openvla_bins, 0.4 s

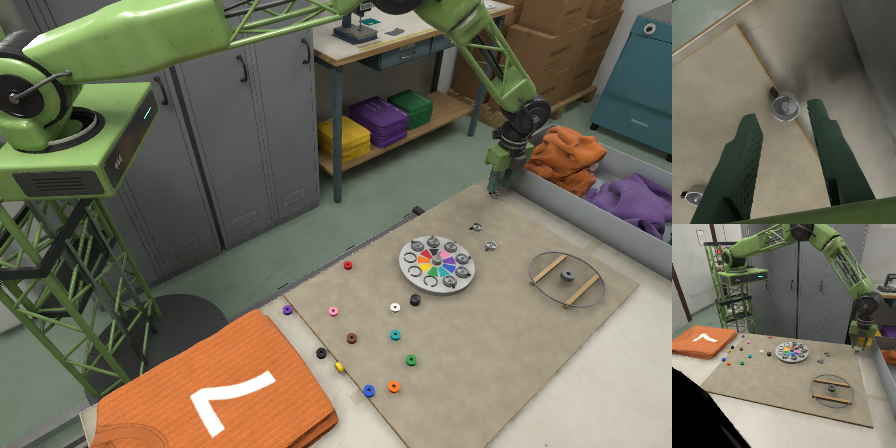R 452 -98 1127, 0 73 69, 92 -27 28, 38. Base. Camera 741, -1 -73 -68

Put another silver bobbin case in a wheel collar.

129 141 140 128 120 121 92 128 128 128
